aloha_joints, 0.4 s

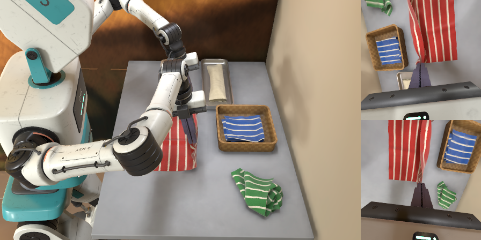R joints 115 21 -99 96 -79 88 -10, 476 -65 131, 20 -6 -98, 97 -10 21, 2. L joints 123 45 -117 108 -77 65 -40, 501 172 102, 27 -16 -95, -95 10 -28, 2. Torso joints 302. Base. Camera 357 -829 938, 8 72 -68, 99 -10 0
[2.152, 0.792, -2.042, 1.881, -1.338, 1.134, -0.691, 0.02, 2.004, 0.359, -1.727, 1.683, -1.382, 1.534, -0.168, 0.01, 0.302, 0.000, 0.000, 0.000]

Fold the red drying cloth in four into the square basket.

[2.184, 0.840, -2.046, 1.981, -1.364, 1.137, -0.634, 0.02, 2.047, 0.390, -1.735, 1.843, -1.395, 1.499, -0.041, 0.00, 0.301, 0.000, 0.000, 0.000]
